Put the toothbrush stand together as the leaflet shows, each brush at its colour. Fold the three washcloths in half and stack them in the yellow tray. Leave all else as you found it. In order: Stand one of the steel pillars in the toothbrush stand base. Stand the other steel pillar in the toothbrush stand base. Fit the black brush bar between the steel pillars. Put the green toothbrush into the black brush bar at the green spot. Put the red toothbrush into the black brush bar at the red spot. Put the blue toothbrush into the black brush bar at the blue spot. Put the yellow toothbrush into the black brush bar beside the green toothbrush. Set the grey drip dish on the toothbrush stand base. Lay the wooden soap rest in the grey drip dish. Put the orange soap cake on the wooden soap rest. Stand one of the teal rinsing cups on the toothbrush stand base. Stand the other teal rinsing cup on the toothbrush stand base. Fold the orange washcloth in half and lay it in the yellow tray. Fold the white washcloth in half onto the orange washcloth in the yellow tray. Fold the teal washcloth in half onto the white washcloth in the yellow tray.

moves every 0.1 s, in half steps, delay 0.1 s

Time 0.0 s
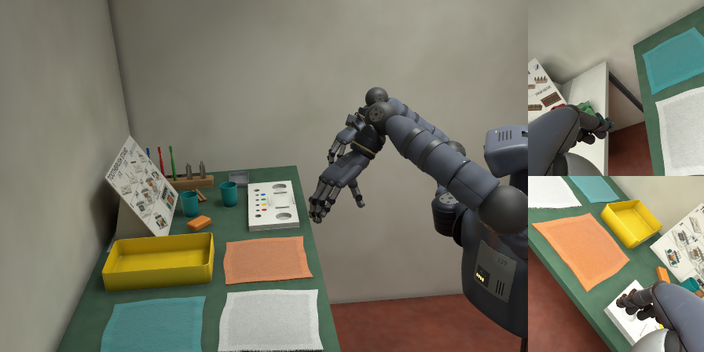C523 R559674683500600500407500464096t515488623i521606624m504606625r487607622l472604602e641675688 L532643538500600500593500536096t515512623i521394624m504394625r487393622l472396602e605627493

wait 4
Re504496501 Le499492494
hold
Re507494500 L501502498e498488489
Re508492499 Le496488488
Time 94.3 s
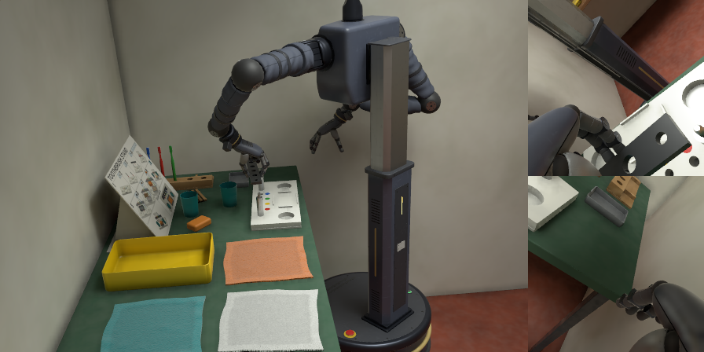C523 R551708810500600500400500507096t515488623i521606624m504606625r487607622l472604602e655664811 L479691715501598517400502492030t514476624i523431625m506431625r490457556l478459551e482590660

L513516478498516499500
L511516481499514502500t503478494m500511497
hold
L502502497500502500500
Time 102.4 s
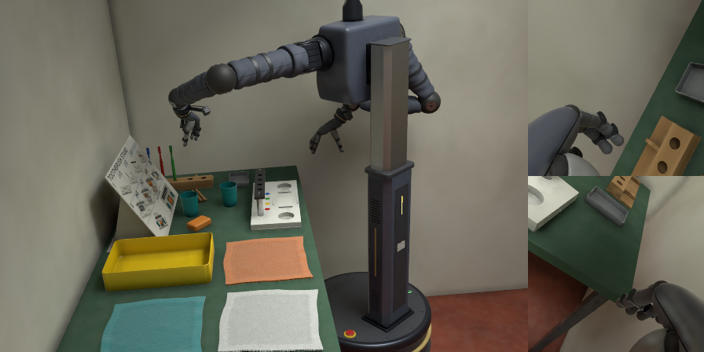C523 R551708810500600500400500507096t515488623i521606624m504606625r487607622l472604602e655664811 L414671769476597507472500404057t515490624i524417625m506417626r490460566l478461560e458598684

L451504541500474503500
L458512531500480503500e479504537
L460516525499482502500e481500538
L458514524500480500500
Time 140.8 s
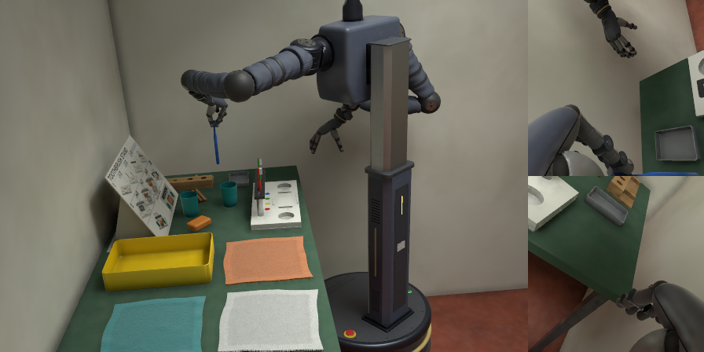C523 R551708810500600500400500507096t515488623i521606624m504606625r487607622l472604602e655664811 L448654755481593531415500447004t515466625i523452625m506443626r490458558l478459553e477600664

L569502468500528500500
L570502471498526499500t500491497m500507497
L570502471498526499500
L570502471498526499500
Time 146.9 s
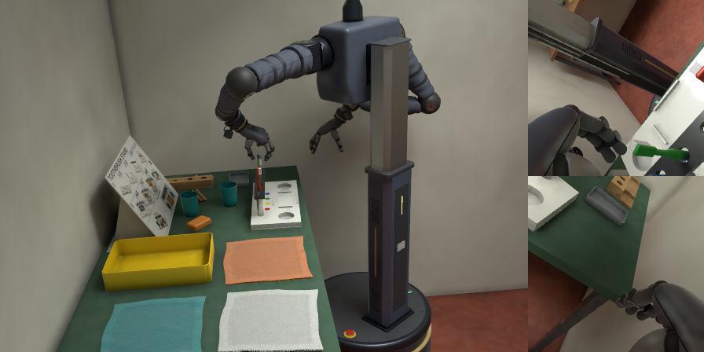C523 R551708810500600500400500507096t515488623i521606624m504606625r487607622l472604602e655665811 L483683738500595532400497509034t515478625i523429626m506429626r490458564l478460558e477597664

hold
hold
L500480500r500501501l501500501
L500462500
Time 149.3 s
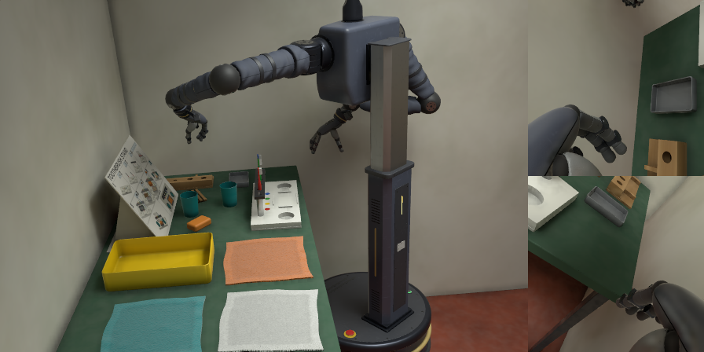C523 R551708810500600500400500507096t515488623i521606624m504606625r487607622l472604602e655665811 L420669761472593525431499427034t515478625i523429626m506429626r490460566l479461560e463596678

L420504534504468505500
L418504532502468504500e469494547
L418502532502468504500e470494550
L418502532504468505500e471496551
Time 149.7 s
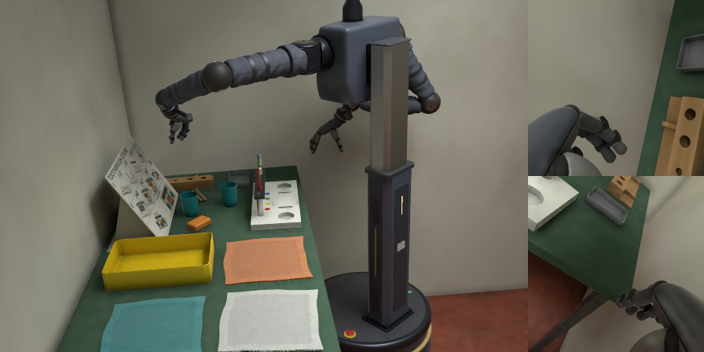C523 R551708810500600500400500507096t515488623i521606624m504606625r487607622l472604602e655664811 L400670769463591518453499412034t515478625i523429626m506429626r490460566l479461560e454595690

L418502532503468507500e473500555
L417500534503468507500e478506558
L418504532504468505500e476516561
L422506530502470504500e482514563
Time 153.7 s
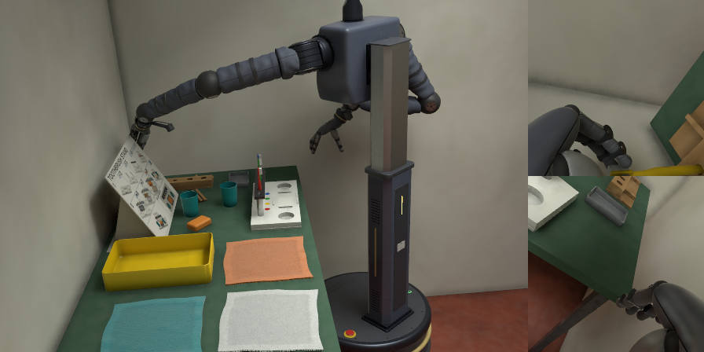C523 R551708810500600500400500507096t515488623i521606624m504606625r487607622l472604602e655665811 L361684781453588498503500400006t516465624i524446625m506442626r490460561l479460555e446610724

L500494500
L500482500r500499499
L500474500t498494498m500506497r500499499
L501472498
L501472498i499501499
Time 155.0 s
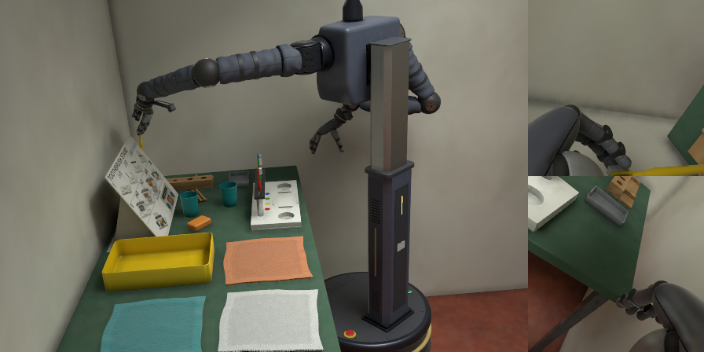C523 R551708810500600500400500507096t515488623i521606624m504606625r487607622l472604602e655665811 L369663781453588503493500400006t516465624i523447624m506442626r490458558l478459553e447597710

L570484457501528498500
L570486457500528500500
L571486459500528500500
L569486461500528497500
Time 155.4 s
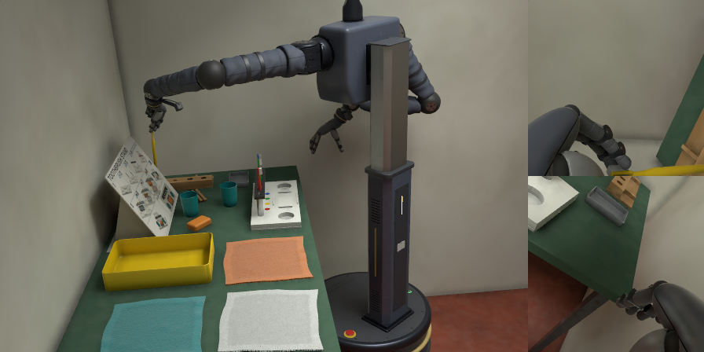C523 R551708810500600500400500507096t515488623i521606624m504606625r487607622l472604602e655665811 L385659771454588513472500404006t515465625i523447624m507442626r490458557l478459553e455596689

L569486461500528497500
L569486458500526500500
L570486457500526500500
L569486458500528497500
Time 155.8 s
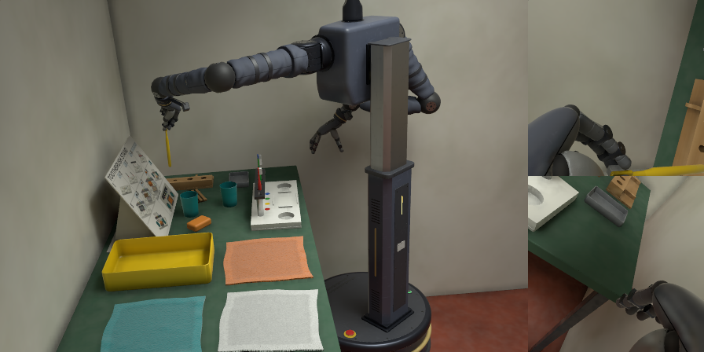C523 R551708810500600500400500507096t515488623i521606624m504606625r487607622l472604602e655665811 L401656763458588522454500411006t515465625i523447624m507442626r490458557l478459552e463595677

L569486461500528497500
Re500498500 L568490460501526498500e540506457
L567496457501524498500
L566500456500524500500
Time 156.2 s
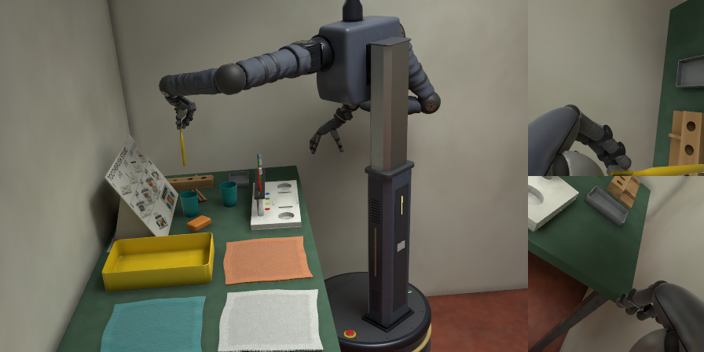C523 R551708810500600500400500507096t515488623i521606624m504606625r487607622l472604602e655664811 L416653754463588530437500422006t515465625i523447624m507442626r490458557l478459552e472596668

L566502456498524499500
L565502458500524497500
L566502459500524497500
L567502457500522500500
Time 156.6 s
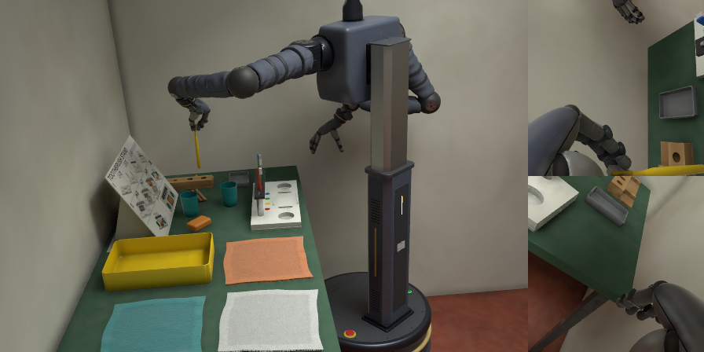C523 R551708810500600500400500507096t515488623i521606624m504606625r487607622l472604602e655664811 L429654746469588535425500433006t515465625i523447624m507442626r490458557l478459552e479596662

L566502456500522500500
L566502456498524499500e545506475
L565502458498524499500
L565502458500524500500
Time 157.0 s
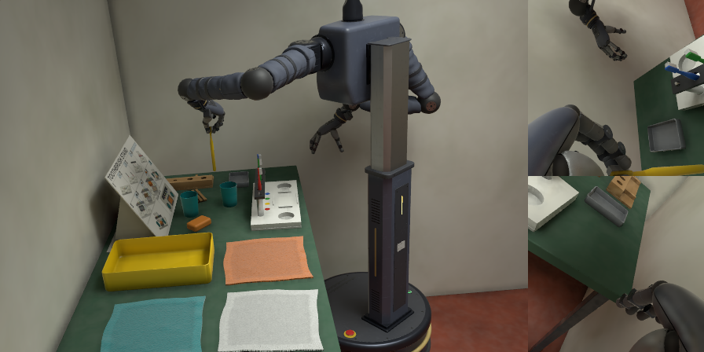C523 R551708810500600500400500507096t515488623i521606624m504606625r487607622l472604602e655665811 L445654736476588540414500449005t515465625i523447624m507442626r490458557l478459552e492597655

L566502459501524498500t497493498
L566500459500522497500
L566500456498522499500
L566502456498524499500
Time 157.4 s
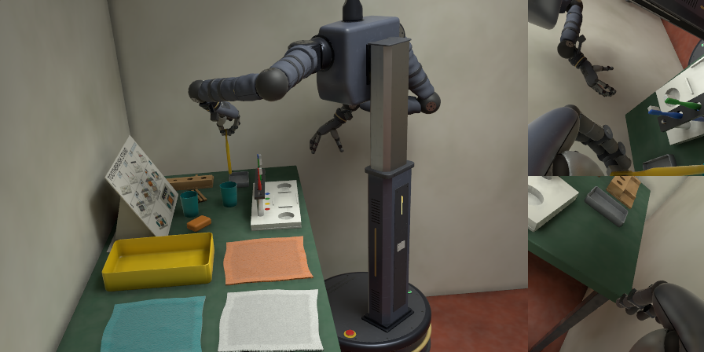C523 R551708810500600500400500507096t515488623i521606624m504606625r487607622l472604602e655665811 L458654728482588544407500463006t515465625i523447624m507442626r490458557l478459552e501597651

L565502458500524500500e554502487
L558504467498522499500e541500490
L543506481498520499500
L533506492498518499500t499492498
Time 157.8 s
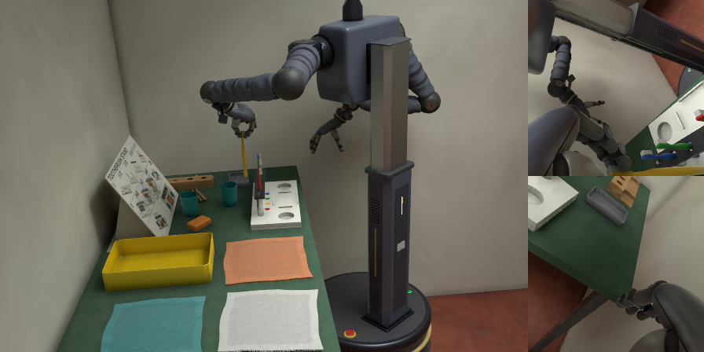C523 R551708810500600500400500507096t515488623i521606624m504606625r487607622l472604602e655664811 L472655719490588546402500479006t514465625i523447624m507442626r490458557l478459552e512596648

L529508494498518499500
L531508495498518499500
L531506495498518499500
L523504495498516499500
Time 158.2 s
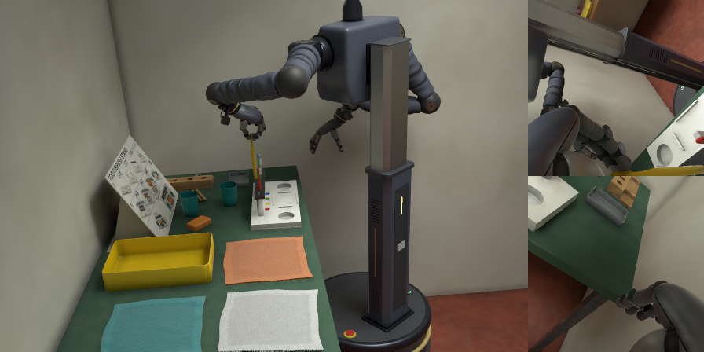C523 R551708810500600500400500507096t515488623i521606624m504606625r487607622l472604602e655664811 L480657717497589546400500493006t514465625i523447624m507441626r490458557l478459552e513595648

L511502498
hold
hold
L500500500
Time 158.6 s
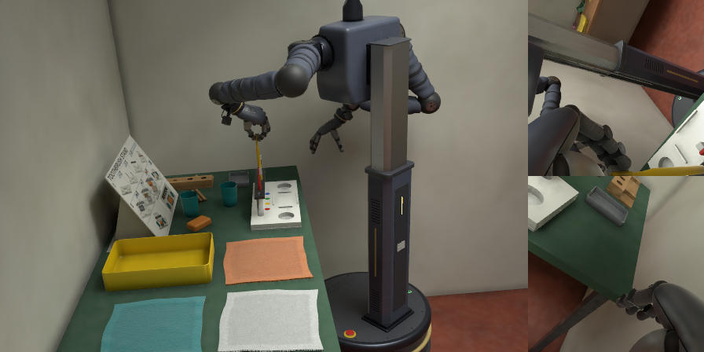C523 R551708810500600500400500507096t515488623i521606624m504606625r487607622l472604602e655664811 L483657717500589546400500500006t514465625i523447624m507441626r490458557l478459552e513594648

L501502498499502502500
L498504499496508502500t500493498i500501500
L496504499496512502500
L494504498496512502500
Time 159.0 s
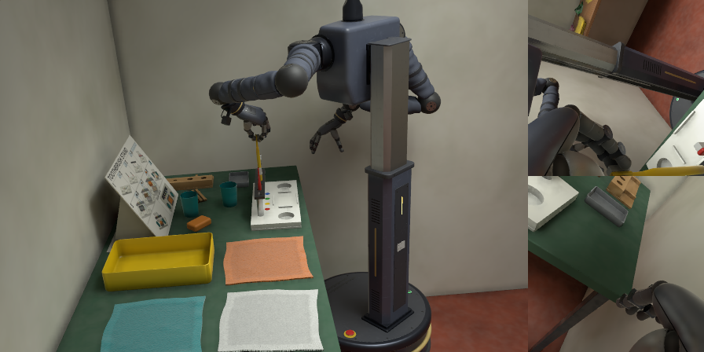C523 R551708810500600500400500507096t515488623i521606624m504606625r487607622l472604602e655664811 L483658717501590544400500503006t515465625i523447624m507441626r490458557l478459552e512594648

L497508498498508503500
L501516498499504502500
L503522500
L500522500
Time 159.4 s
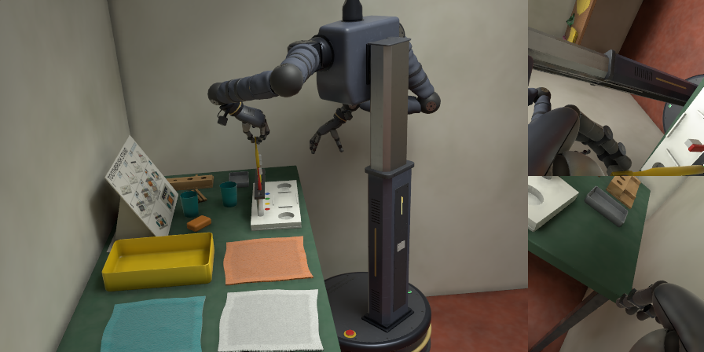C523 R551708810500600500400500507096t515488623i521606624m504606625r487607622l472604602e655664811 L482660716502590543400498509006t515465625i523447624m507442626r490458557l478459552e510594649

L499524502
L500530500
L500532500e490508500
Re500504500 L500532500e490512503
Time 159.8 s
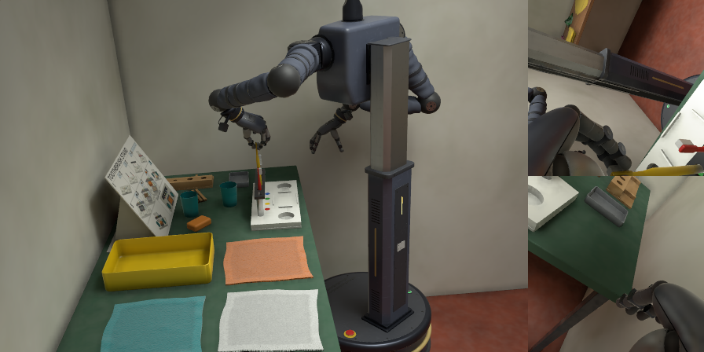C523 R551708810500600500400500507096t515488623i521606624m504606625r487607622l472604602e655665811 L482667716502590543400498509006t515465625i523447624m507442626r490458557l478459552e507595649

L500532500
L500534500
L500534500
L500532500
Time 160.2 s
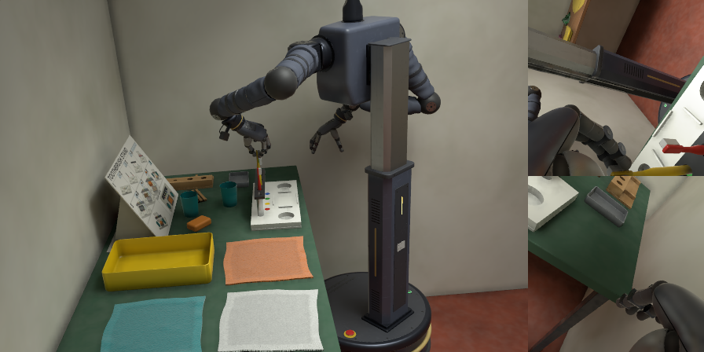C523 R551708810500600500400500507096t515488623i521606624m504606625r487607622l472604602e655665811 L482673716502590543400498509006t515465625i523447624m507442626r490458557l478459552e505596650

L500526500
hold
hold
hold
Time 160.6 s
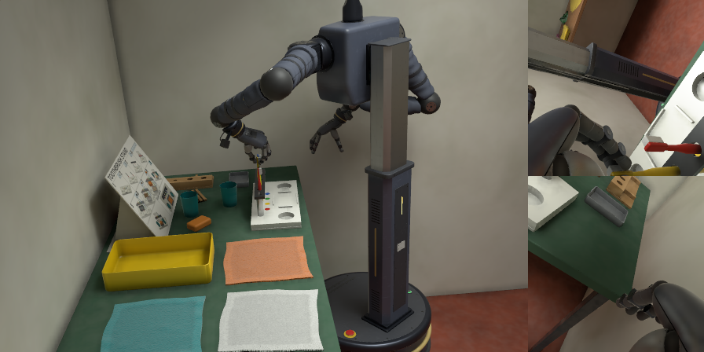C523 R551708810500600500400500507096t515488623i521606624m504606625r487607622l472604602e655665811 L482678716502590543400498509006t515465625i523447624m507442626r490458557l478459552e502597651

hold
hold
L498502499
L498504499
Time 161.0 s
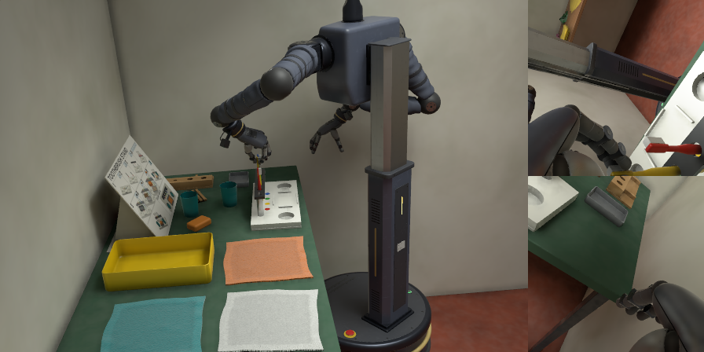C523 R551708810500600500400500507096t515488623i521606624m504606625r487607622l472604602e655665811 L482678716502590543400498509006t515465625i523447624m507442626r490458557l478459552e502596651

L498506499
L498506499
L500512500
L500516500
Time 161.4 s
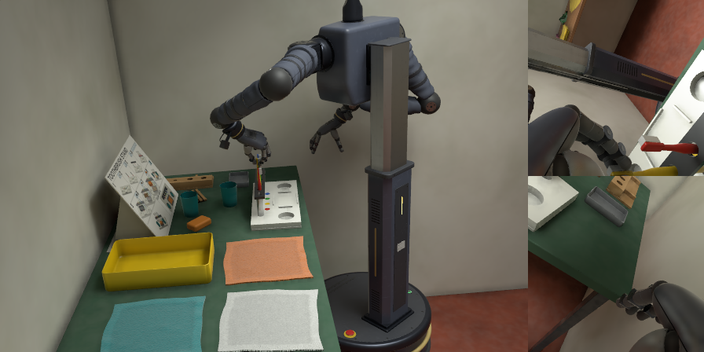C523 R551708810500600500400500507096t515488623i521606624m504606625r487607622l472604602e655665811 L482679716502590543400498509006t515465625i523447624m507442626r490458557l478459552e502597651

L500518500
L500516500
L500510500
hold
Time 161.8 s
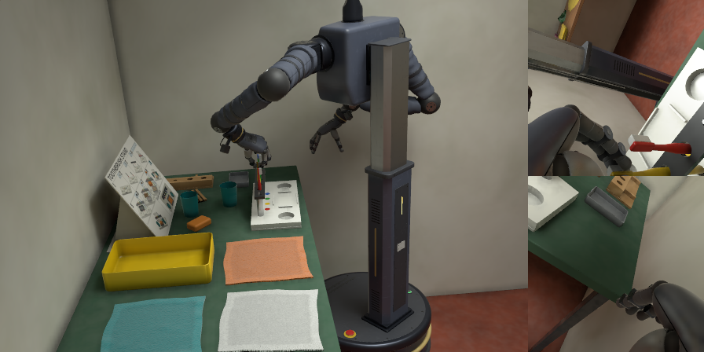C523 R551708810500600500400500507096t515488623i521606624m504606625r487607622l472604602e655665811 L482683716502590543400498509006t515465625i523447624m507442626r490458557l478459552e500597651

hold
hold
Lt500495499m500504499
Lt500498500m500501500
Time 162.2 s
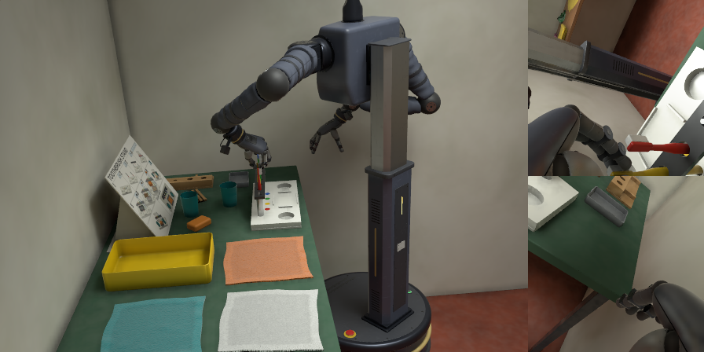C523 R551708810500600500400500507096t515488623i521606624m504606625r487607622l472604602e655665811 L482684716502590543400498509006t515465625i523447624m507442626r490458557l478459552e500597651

Lt500501500i500499500m500499500
Lt500502499i500497500m500498499
Lt500503499i500496500m500497499
Lt500505500i500494501m500496500r500500501
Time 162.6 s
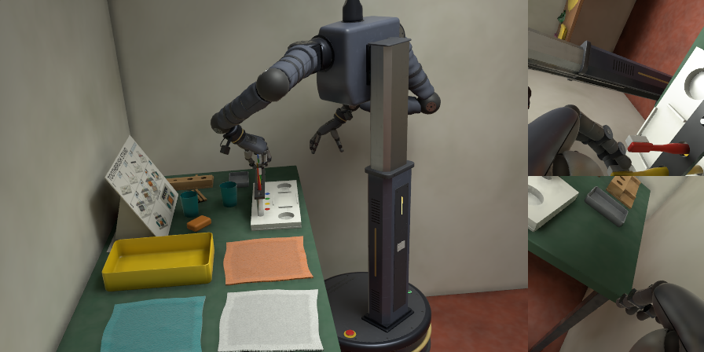C523 R551708810500600500400500507096t515488623i521606624m504606625r487607622l472604602e655665811 L482683716502590543400498509009t515467625i523445624m507439626r490458557l478459552e500597651

Lt500511500i501486501m500489500r500500503l500500502
Li501487501m500491500r500500504l500500503
Lt500506500r500500504l500501503
Li500496500
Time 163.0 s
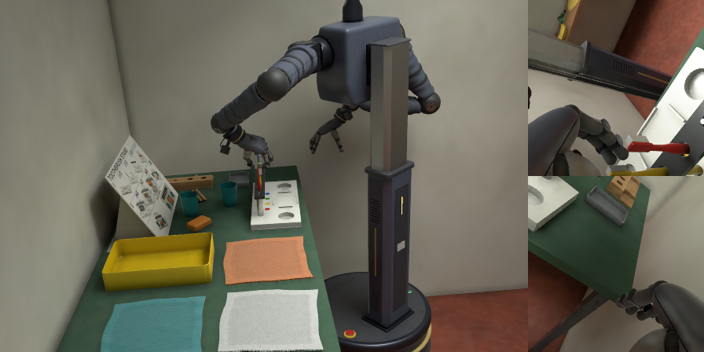C523 R551708810500600500400500507096t515488623i521606624m504606625r487607622l472604602e655665811 L482683716502590543400498509029t515476625i524433625m507430626r490458560l478459554e500597651

Lr500500502l500500502
Lr500500502
hold
Lr500501501l501500501
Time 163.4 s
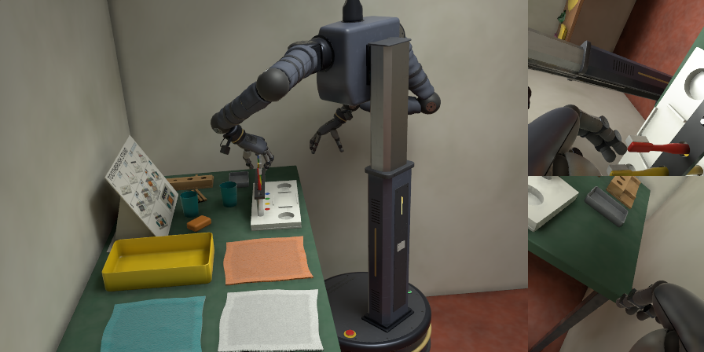C523 R551708810500600500400500507096t515488623i521606624m504606625r487607622l472604602e655665811 L482683716502590543400498509034t515478625i524429625m507429626r490458563l478460557e500597651

Lr500501501
Ll500500501
Lr500501501l500501501
hold
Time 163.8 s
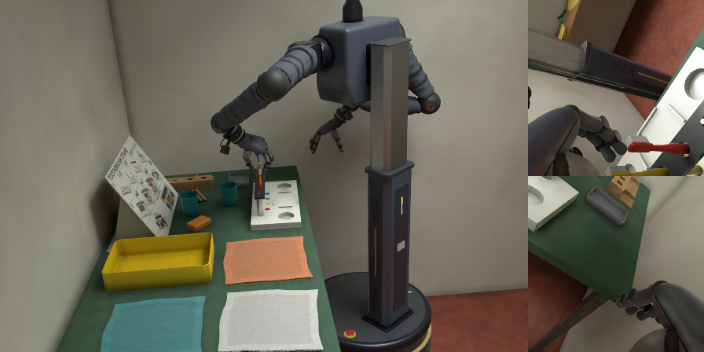C523 R551708810500600500400500507096t515488623i521606624m504606625r487607622l472604602e655665811 L482683716502590543400498509034t515478625i524429625m507429626r490459565l478460558e500597651

R500494500e500490500 L500494500r500501501e503500500
R500480500e500476500 L500480500l501500501e503484500
R500464500e499464502 L500464500e503466500
R500452500e499460502 L502452501e503458500
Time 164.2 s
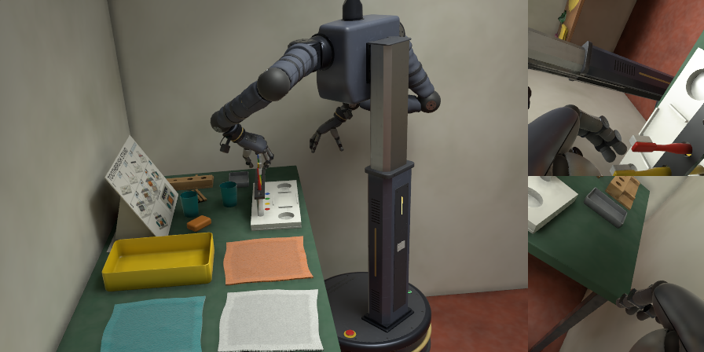C523 R551705810500600500400500507096t515488623i521606624m504606625r487607622l472604602e655660811 L482680716502590543400498509034t515478625i524429625m507429626r490460566l479461559e500594651

R500448500e499458502 L502448501e504456498
R500454500e500458500 L500454500e503456500
R500462500e501458498 L500464500e497460500
R500476500e501462498 L500478500e493466503
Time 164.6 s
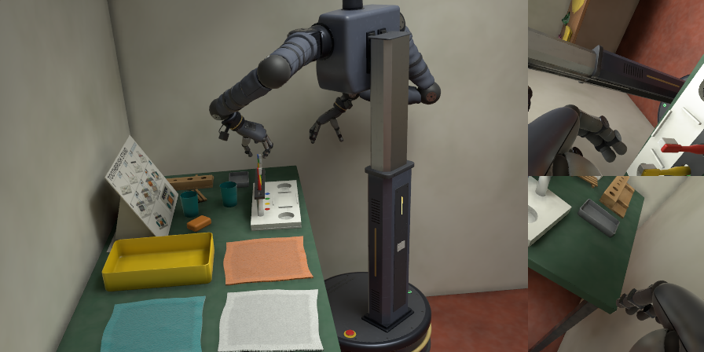C523 R551695810500600500400500507096t515488623i521606624m504606625r487607622l472604602e655654812 L482671716502590543400498509034t515478625i524429625m507429626r490460566l479460560e501587651

R500492500
hold
hold
hold
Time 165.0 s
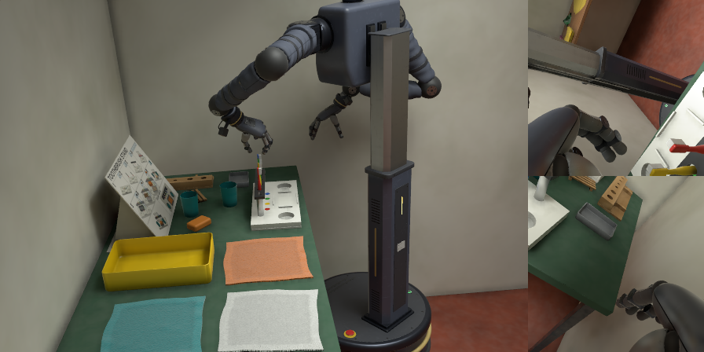C523 R551693810500600500400500507096t515488623i521606624m504606625r487607622l472604602e655649811 L482668716502590543400498509034t515478625i524429625m507429626r490460566l479460560e500582651

hold
B497500500
B486500500
B471500500
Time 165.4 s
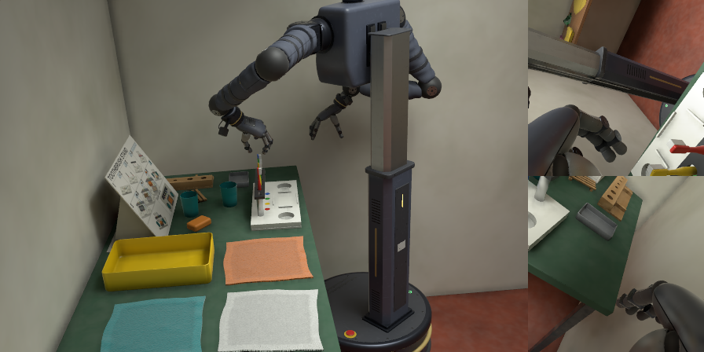C523 R551693810500600500400500507096t515488623i521606624m504606625r487607622l472604602e655649811 L482668716502590543400498509034t515478625i524429625m507429626r490460566l479460560e500582651

B457500500
B449500500
B445500500
B448500500
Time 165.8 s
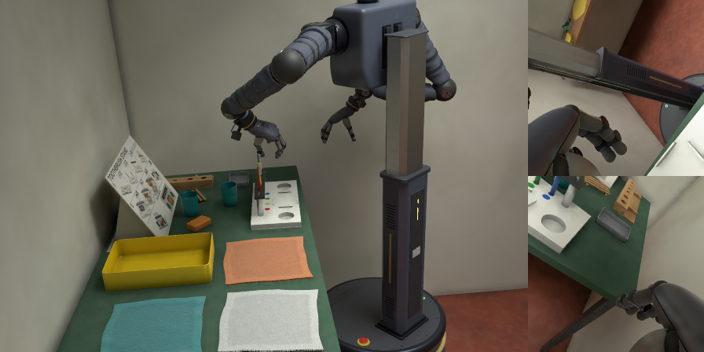C523 R564692795500600500400500507096t515488623i521606624m504606625r487607622l472604602e666649799 L495668701502590543400498509034t515478625i524429625m507429626r490460566l479460560e511582639

B456500499
B469500499
B484500500
L495500507
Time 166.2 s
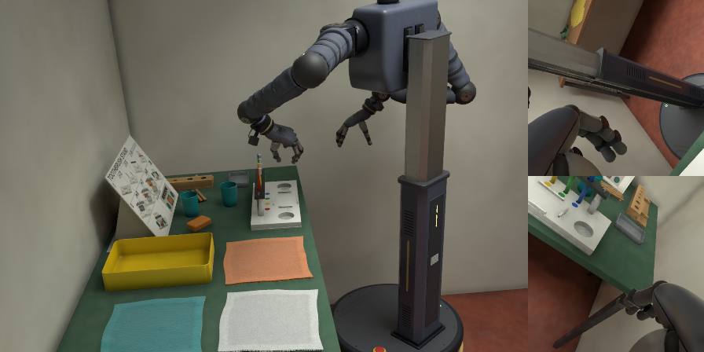C523 R576692781499600501400499507096t515488623i521606624m504606625r487607622l472604602e680649783 L507668687502590543400498509034t515478625i524429625m507429626r490460566l479460560e525582623

hold
hold
hold
hold
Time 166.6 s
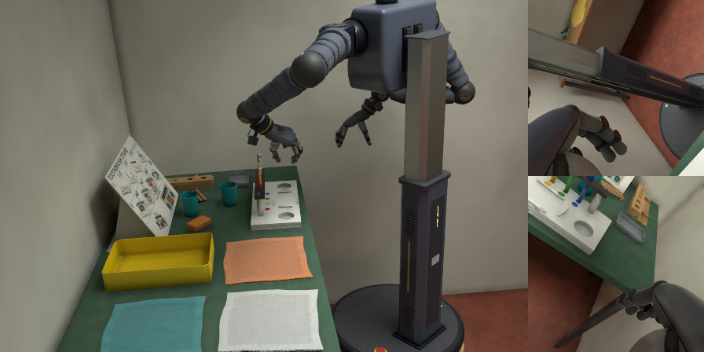C523 R575693783500600500400500507096t515488623i521606624m504606625r487607622l472604602e680649783 L506668689502590543400498509034t515478625i524429625m507429626r490460566l479460560e525582623

hold
hold
hold
hold
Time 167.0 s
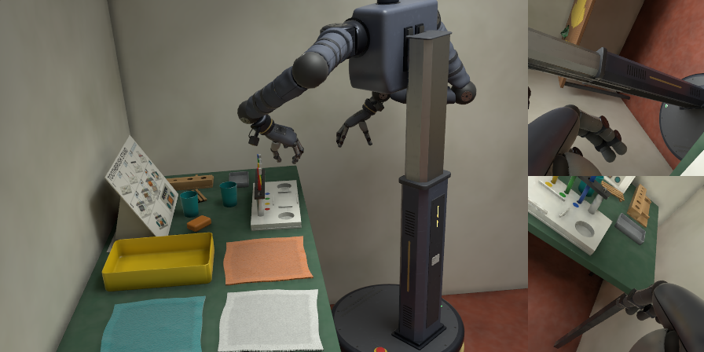C523 R576692782500600500400500507096t515488623i521606624m504606625r487607622l472604602e680649783 L507668688502590543400498509034t515478625i524429625m507429626r490460566l479460560e525582623

L494498515498486499500t500501500i500499500m500499500
L489498529495474497500t500509500i500490500m500491500
L486498534493468495500t500518500i500482500m500482500
L484498536493468495500t500524500i500477500m500476500
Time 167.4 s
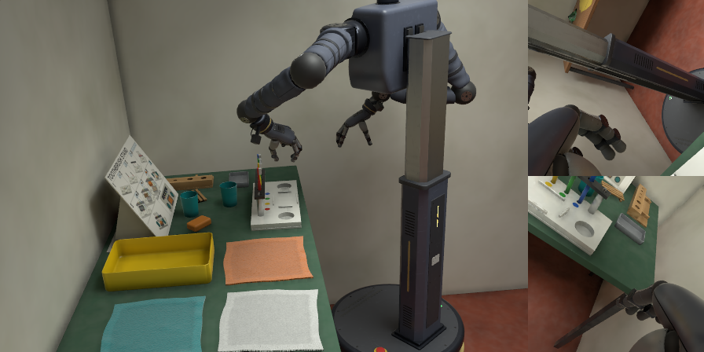C523 R576692782500600500400500507096t515488623i521606624m504606625r487607622l472604602e680649783 L505668692499591540400500497044t515483625i524423625m507423626r490460566l479460560e523583624

L483496537495468497500t500521499i500480500m500477499
L484496536494468498500t500515499
L486496537494468498500i500495500
L486496537495468497500i500497499e488506506
